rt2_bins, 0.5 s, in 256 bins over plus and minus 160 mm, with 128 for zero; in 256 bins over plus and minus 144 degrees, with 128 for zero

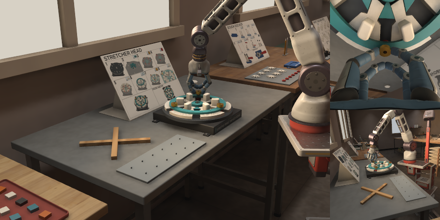R 739 -205 97, 1 -24 -97, 100 2 1, 20, tips 19 -18 146, 18 19 146, -18 5 141, -18 -5 141. Base. Camera 771 1427 584, 7 -94 -34, -100 -7 -2

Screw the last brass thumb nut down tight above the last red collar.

0 118 135 128 128 128 72 244 128 128 128 128 128 128 128 128 128 128 128 128 128 128 128
